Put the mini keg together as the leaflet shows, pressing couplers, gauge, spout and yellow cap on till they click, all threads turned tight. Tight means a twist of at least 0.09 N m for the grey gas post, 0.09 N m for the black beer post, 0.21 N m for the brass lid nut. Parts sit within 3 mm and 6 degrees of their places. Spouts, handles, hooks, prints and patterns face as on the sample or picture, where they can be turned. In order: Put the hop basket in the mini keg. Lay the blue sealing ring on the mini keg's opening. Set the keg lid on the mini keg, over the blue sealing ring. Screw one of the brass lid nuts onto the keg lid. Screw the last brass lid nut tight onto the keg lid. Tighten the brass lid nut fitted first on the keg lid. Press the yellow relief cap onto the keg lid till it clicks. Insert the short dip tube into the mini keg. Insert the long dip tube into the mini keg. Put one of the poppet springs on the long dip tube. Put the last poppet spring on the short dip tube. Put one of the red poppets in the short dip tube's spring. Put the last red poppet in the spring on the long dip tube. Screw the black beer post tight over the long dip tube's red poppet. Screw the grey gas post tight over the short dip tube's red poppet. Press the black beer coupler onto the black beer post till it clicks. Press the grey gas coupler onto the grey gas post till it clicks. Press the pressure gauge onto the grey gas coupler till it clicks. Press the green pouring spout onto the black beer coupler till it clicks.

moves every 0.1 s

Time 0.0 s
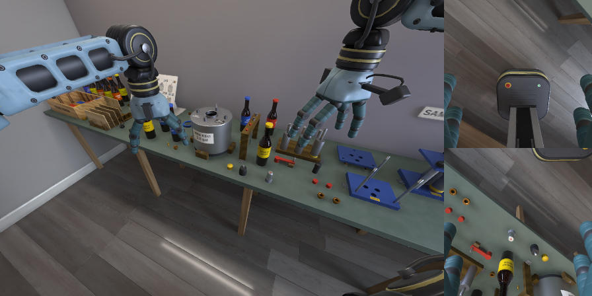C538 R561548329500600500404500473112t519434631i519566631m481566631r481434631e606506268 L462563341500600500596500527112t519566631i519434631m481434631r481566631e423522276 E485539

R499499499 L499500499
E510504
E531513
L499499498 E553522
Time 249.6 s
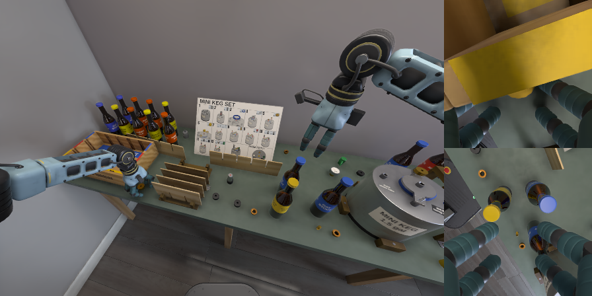C545 R568574332500600500565499576035t518474631i519526631m481526631r481474631e618540278 L415658347500600500556500583036t518526631i519474631m481474631r481526631e396562285 E500545

Lt500496500i500505500m500505500r500495500
Lt500496500i500505500m500505500r500495500
Lt500496500i500505500m500505500r500495500
Lt500501500i500501500m500505500r500495500
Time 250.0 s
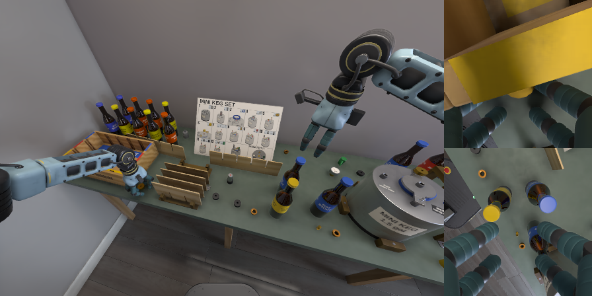C545 R568574332500600500565499576035t518474631i519526631m481526631r481474631e618540278 L415658347500600500556500583026t518521631i519479632m481481631r481519631e396562285 E500545

Lt500501500m500505500r500495500
Lm500505500r500495500
Lm500505500r500495500
Lm500505500r500495500
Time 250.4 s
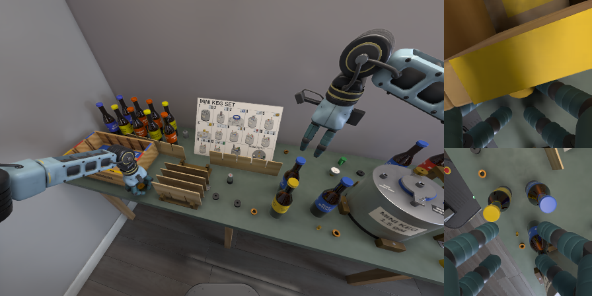C545 R568574332500600500565499576035t518474631i519526631m481526631r481474631e618540278 L415658347500600500556500583028t518523631i519479631m481487631r481513631e396562285 E500545

Lm500505500r500495500
Lm500505500r500495500
Lm500505500r500495500
Lm500505500r500495500
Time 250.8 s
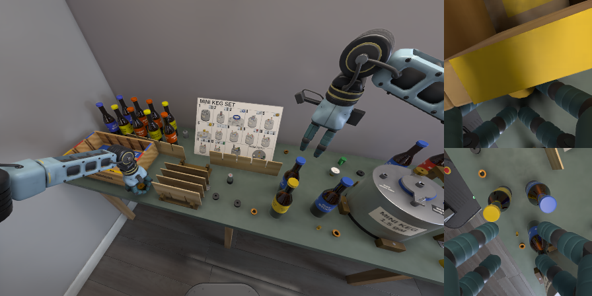C545 R568574332500600500565499576035t518474631i519526631m481526631r481474631e618540278 L415658347500600500556500583028t518523631i519479631m481493631r481507631e396562285 E500545

Lt500497499i500506498m500504498r500496498
Lt500490497i500516494m500513493r500487493
Lt500484494i500525489m500521486r500479487
Lt500483494i500525489m500523486r500478486
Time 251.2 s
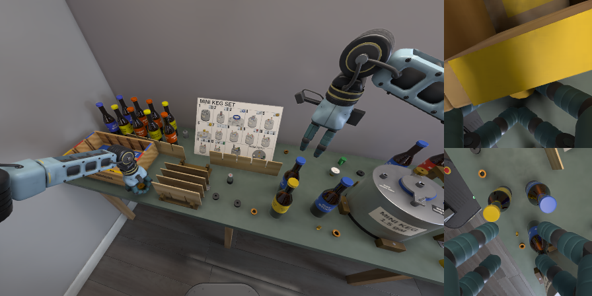C545 R568574332500600500565499576035t518474631i519526631m481526631r481474631e618540278 L415658347501600500556500583023t518521630i519482630m481495630r481505630e396562284 E500545

Li500525489
hold
hold
L500488499
L500475499
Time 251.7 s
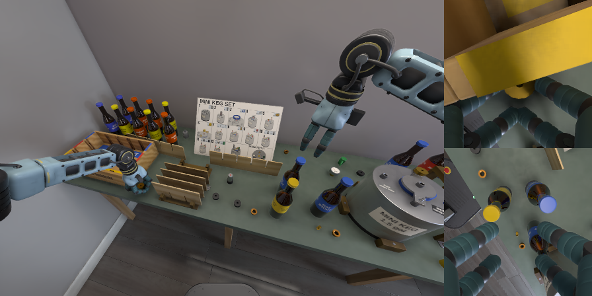C545 R568574332500600500565499576035t518474631i519526631m481526631r481474631e618540278 L415657347501600500556500583022t518520630i519482630m481495630r481505630e396562284 E500545

L500459499
L501448499
L501442499
L500440499
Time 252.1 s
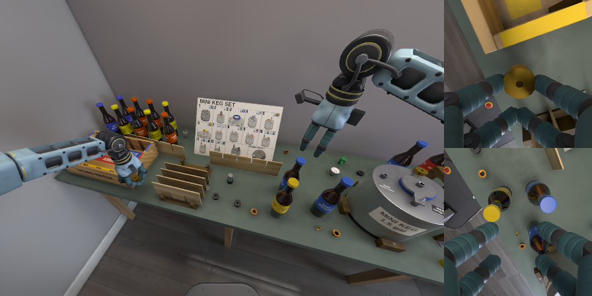C545 R568574332500600500565499576035t518474631i519526631m481526631r481474631e618540278 L415639347500600501556499583022t518520630i519482630m481495630r481505630e392555280 E500545

L500440499
L500442499e496480494
L500450499
L501461499
